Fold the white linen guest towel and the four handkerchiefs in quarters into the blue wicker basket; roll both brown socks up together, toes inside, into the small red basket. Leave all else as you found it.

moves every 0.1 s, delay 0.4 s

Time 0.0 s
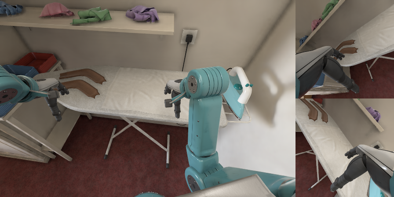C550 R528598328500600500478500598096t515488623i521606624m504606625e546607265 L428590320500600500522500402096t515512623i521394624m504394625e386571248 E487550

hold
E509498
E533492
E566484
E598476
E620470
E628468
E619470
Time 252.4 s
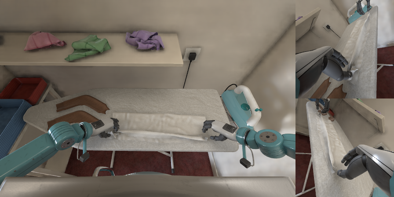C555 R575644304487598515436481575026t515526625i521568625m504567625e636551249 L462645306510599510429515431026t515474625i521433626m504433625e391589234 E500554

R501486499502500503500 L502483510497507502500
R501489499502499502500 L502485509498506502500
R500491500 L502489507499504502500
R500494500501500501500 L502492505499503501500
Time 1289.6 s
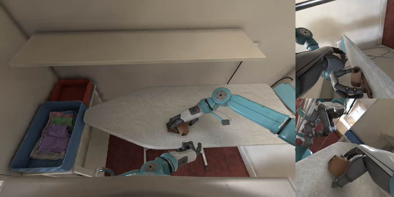C555 R545647315483599497403483483088t515495625i521598625m504599625e613580268 L544640294520550584402514515000t532422594i529390621m505460564e442611236 E500554

R502501500500501503500t500510500i500489500m500488500
R503501500499501503500t500510500i500488500m500488500
R503501501499501504500t500510500i500488500m500488500
R502500500499501504500t500509500i500495500m500495500
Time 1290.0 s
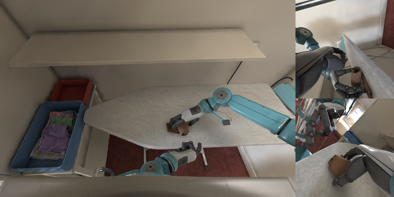C555 R546647315480598497403480483074t515502625i521590625m504591625e613580268 L544640294520550584402514515000t532422594i529390621m505460564e442611236 E500554

R503500500500500504500t500508500i500495500m500494500
R503501500500500504500t501508499i500492499m500496499
R503501500499501505500t501520496i499483497m500490498
R503501500499501504500t502527492i499479495m500488497
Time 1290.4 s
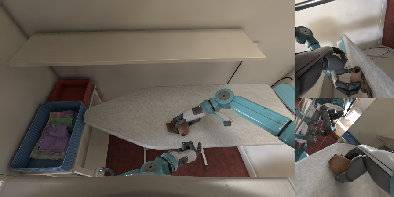C555 R547647315476597496404476485051t515512625i521578626m504579626e613581267 L544640294520550584402515515000t532422594i529390621m505460564e442611236 E500554

R503500500499501504500t501518495i499486497
R503500500499501505500t501505499i500494499m500494500
R503501500500501505500t500499501i500496500
R502501500500501505500t500498501i500497500
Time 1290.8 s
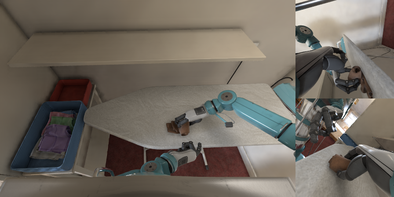C555 R548647315469595496406469486031t516524624i521568625m504572625e613582266 L544640294520550584402515515000t532422594i529390621m505460564e442611236 E500554

R502500500499500505500t500498501m500499501
R502500500499500505500t500499501i500498500m500499501
R502501500499501505500t500499500
Rt501500500
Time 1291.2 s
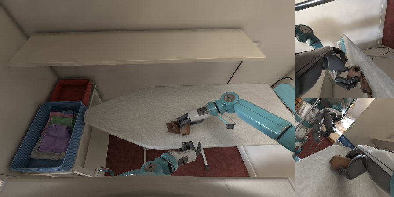C555 R549647315462592495408462487015t515532623i521561624m504563624e612583265 L544640294520550584402515515000t532422594i529390621m505460564e442611236 E500554

R501500500500500501500m500499500
R500500500t501500500i500499500
hold
R500500500500500499500
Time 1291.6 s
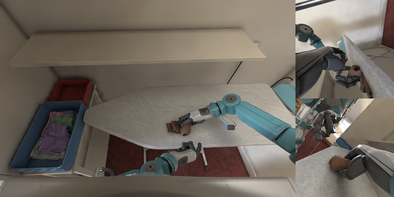C555 R549647315455589494411455489019t515528624i521561625m504562625e611585264 L544640294520550584402514515000t532422594i529390621m505460564e442611236 E500554

R499499500500501495500i500499500
R497498500501503490500e512489500
R496497499501504488500
R497497499500503487500
R497497500500503487500
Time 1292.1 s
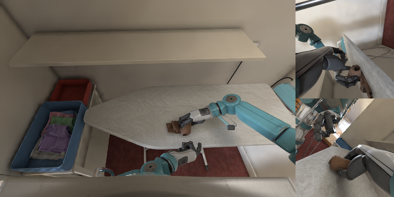C555 R549647315456590495411456489020t515527624i521561625m504562625e611585264 L544640294520550584402514515000t532422594i529390621m505460564e442611236 E500554

R496497501501503488500
R495498500501503488500
R495498500501503488500t500500501
R495498500501503488500
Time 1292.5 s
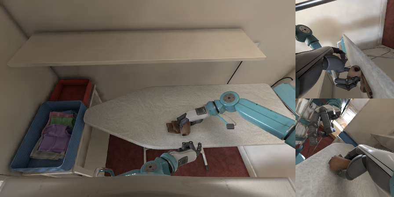C555 R548646315473596497404473493020t515527624i521561625m504562625e615580264 L544640294520550584402514515000t532422594i529390621m505460564e442611237 E500554

R495498500500504487500
R494498500500504487500t500502500m500499500
R494498500499504486500i500498500
R493499500499504486500
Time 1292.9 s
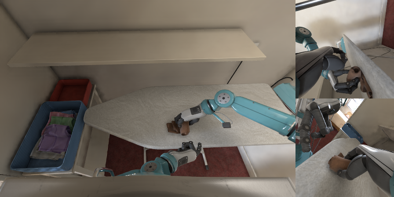C555 R547646315491600499400491497021t515526624i521561625m504562625e617577267 L544640294520550584402514515000t532422594i529390621m505460564e442611237 E500554

R493499501499505486500t500502499m500499500
R492499501498505485500t500503499
R492499501498504485500m500499500
R492499501499504486500
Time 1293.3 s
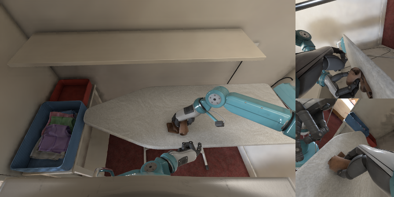C555 R545645315512599499401512503020t515526625i521561625m504561625e615575271 L544640294520550584402514515000t532422594i529390621m505460564e442611237 E500554

R492500501499505486500
R491500501499505485500
R491500501499504486500
R495500501500502492500
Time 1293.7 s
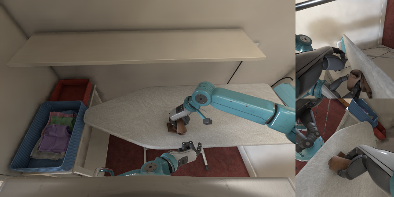C555 R543644315531595495405531508018t515527624i521560626m504560625e608575278 L544640294520550584402514515000t532422594i529390621m505460564e442611236 E500554

R499500500500501497500
hold
hold
hold
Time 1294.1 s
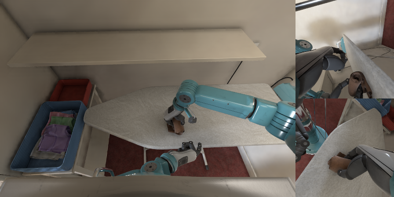C555 R540644316551586491416552515018t515527624i521560626m504560625e599576285 L544640294520550584402515515000t532422594i529390621m505460564e442610236 E500554

R499499500501499505500t501501500
R499498500501498509500t500495501i500507501m500508501
R499498500501498510500t500486501i500519501m500515501
R498498500502498510500t500482500i500524500m500519500
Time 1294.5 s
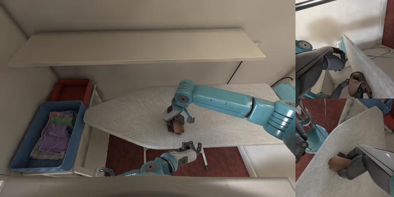C555 R540644316552585491416553515018t515527624i521560626m504560625e597576286 L544640294520550584402515515000t532422594i529390621m505460564e442611236 E500554

R497498500502498510500i500518499m500515499
R498498500501498510500m500512499
R497498500501499509500
R496498501501499507500
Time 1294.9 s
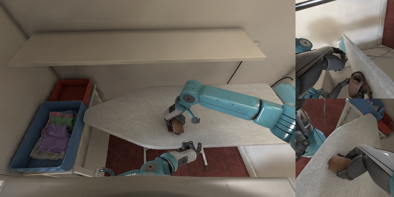C555 R539644316541591493410542514037t515519625i521572627m504570626e601576283 L544640294520550584402514515000t532422594i529390621m505460564e442611237 E500554

R495498501501499506500
R495498501501499505500
R495498500500499505500
R494498500500499506500
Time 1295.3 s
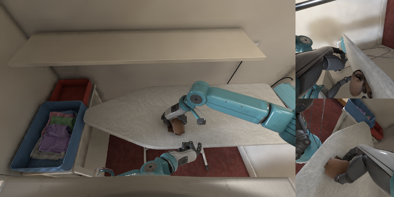C555 R537643316528596496405529512061t515509625i521585626m504585625e605577280 L544640294520550584402514515000t532422594i529390621m505460564e442611237 E500554

R493499500501500505500
R493499500501500503500
R492498501500499503500e498498503
R492499501500499503500
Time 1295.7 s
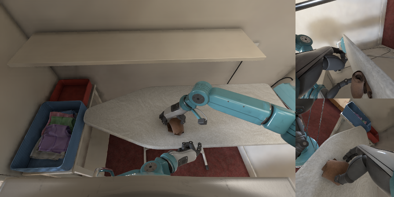C555 R535642316521598498403521511062t515508625i521585626m504585625e606577278 L544640294520550584402514515000t532422594i529390621m505460564e442611237 E500554

R492499501500499503500
R492500500500499503500
R493500500501499503500
R493500500501499503500
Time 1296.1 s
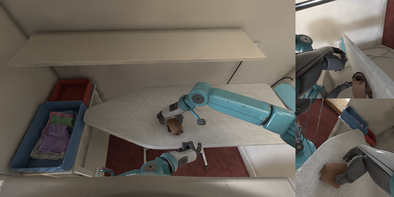C555 R531641317515599498402515510062t515508625i521585626m504585625e606577278 L544640294520550584402515515000t532422594i529390621m505460564e442611237 E500554

R493500500500499503500
R493500501500499503500
R493500501500499503500
R493500500500499503500
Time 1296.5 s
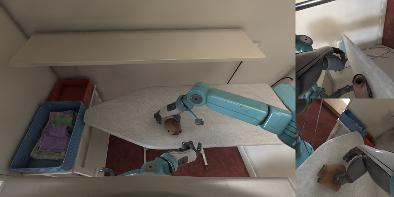C555 R528641317511599499401511509062t515508625i521585626m504585625e605578279 L544640294520550584402515515000t532422594i529390621m505460564e442611236 E500554

R494500500500499503500
R495500500501499503500
R496500500
R498500500500500501500
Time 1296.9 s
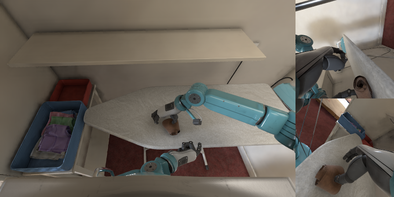C555 R525641317507600499401507507062t515508625i521585626m504585625e604579279 L544640294520550584402515515000t532422594i529390621m505460564e442611236 E500554

R500500500
hold
hold
hold
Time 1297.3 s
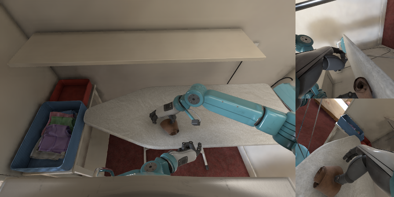C555 R522641317503600500400503506062t515508625i521585626m504585625e603580279 L544640294520550584402514515000t532422594i529390621m505460564e442611236 E500554

R499495499500497501500t500495500i500506500m500506500
R498490498500495501500t500489500i500511500m500511500
R498489498500494501500t500485500i500512500m500515500
R500491498500494502500i500509500
R504494498499494502500i500506500
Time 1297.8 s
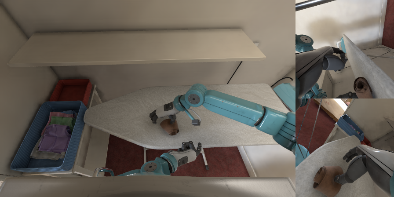C555 R522641317503600500400503506062t515508625i521585626m504585625e603580279 L544640294520550584402514515000t532422594i529390621m505460564e442611236 E500554

R508497498499494500500
R512498498500493500500
R515499497500493500500
R516503497500494501500
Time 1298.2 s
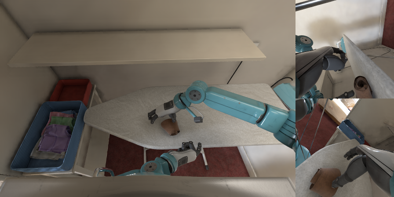C555 R522638316501600500400501499087t515496625i521597626m504598625e604578280 L544640294520550584402515515000t532422594i529390621m505460564e442611236 E500554

R515508498500494502500
R513511498499494502500
R511512498499495503500
R508511499499496503500
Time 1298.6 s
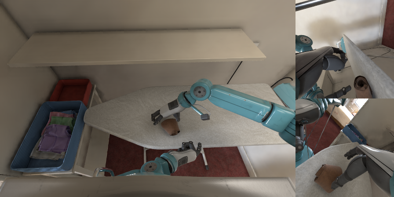C555 R527636315500600500401500488094t515492624i521601626m504601625e606577279 L544640294520550584402515515000t532422594i529390621m505460564e442611236 E500554

R505509499499498504500
R502508499499499505500
R502508500499499505500
R502507500499498504500
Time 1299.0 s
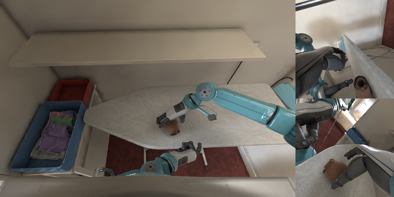C555 R532640314496600499402496479094t515492624i521601626m504601625e608577276 L544640294520550584402515515000t532422594i529390621m505460564e442610236 E500554

R502506499499498504500
R501504500
hold
hold
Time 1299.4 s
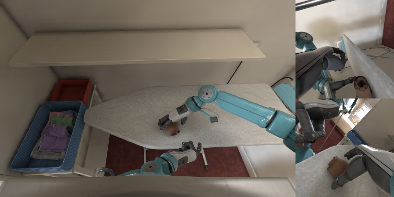C555 R534644314489599497403489477094t515492624i521601626m504601625e608580274 L544640294520550584402514515000t532422594i529390621m505460564e442611237 E500554

hold
R498502500501500498500
R497504500501500497500
R497504500501500496500
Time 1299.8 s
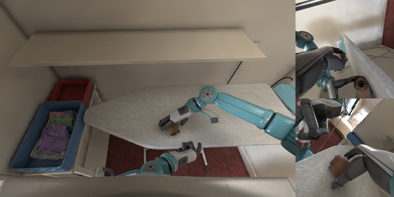C555 R534646314486599496404485475094t515492624i521601626m504601625e607581274 L544640294520550584402514515000t532422594i529390621m505460564e442611237 E500554

R498504500501500496500
R499502499501500497500
R500501499
hold
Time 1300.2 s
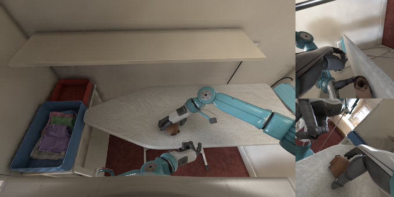C555 R533647314489599497404488475094t515492624i521601626m504601625e607581274 L544640294520550584402514515000t532422594i529390621m505460564e442611236 E500554

hold
Rt500502500i500499500m500497500
R501501500t500508500i500493500m500491500
Rt500511500i500489500m500488500
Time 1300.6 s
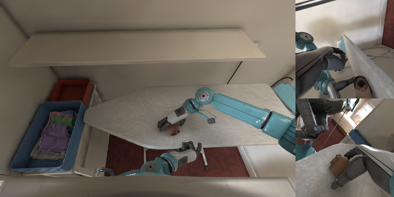C555 R533648314492600498403492475094t515492624i521601626m504601625e606581275 L544640294520550584402515515000t532422594i529390621m505460564e442611236 E500554

R501501500t500510499i500490499m500488500
Rt500510499i500491499m500488500
R501501500500501499500t500511500i500490500m500488500
Rt500513500i500488500m500488500
Rt500512500i500488500m500488500
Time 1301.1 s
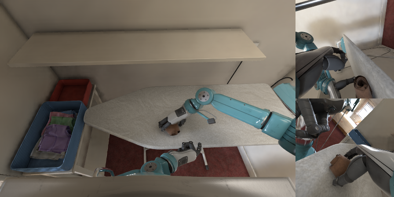C555 R533648314492600498403492475075t515501625i521592626m504591625e606581275 L544640294520550584402515515000t532422594i529390621m505460564e442611236 E500554

R501501501t500510500i500488500m500493500
R501501501499500501500t500508500i500495500m500495500
R501500500t500502500i500495500m500496500
R502501500500501500500t500503500
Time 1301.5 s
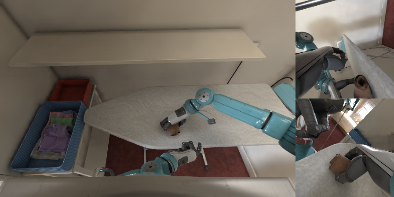C555 R534648314493600498403493476049t515515624i521579626m504577625e606581275 L544640294520550584402515515000t532422594i529390621m505460564e442611236 E500554

R502501500500501500500t501504499i500496499m500498499
R502500500t501516496i500489497m500494498
R502500500500501501500t502526492i499483495m500491497
Rt502521494i499486496
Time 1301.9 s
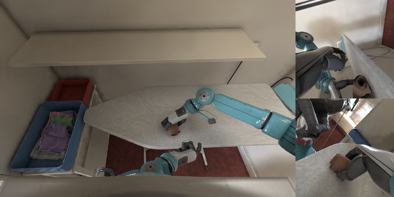C555 R534649314492600498403492476034t515522624i521571626m504571626e606581275 L544640294520550584402515515000t532422594i529390621m505460564e442611236 E500554

R501501500t501510497i500492498m500495499
Rt500502500i500496499m500498500
Rt500499501i500497500m500499501
R501500500500501501500t500498502i500498501
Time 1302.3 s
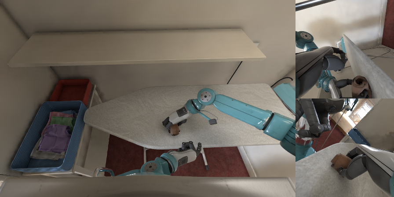C555 R535649314491600498403491478012t516536621i521561623m504564623e607581274 L544640294520550584402515515000t532422594i529390621m505460564e442611236 E500554

Rt500498502i500499501
Rt500498501
R501501500m500498500
R501501500499501500500
Ri500499500
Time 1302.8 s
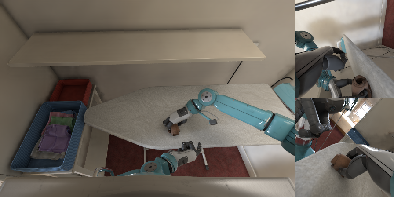C555 R535649314490600498403490478015t515533623i521562625m504564625e607581273 L544640294520550584402515515000t532422594i529390621m505460564e442611236 E500554

R500501500500500500500t500499500
Rm500499500
hold
hold
R501499500i501500500
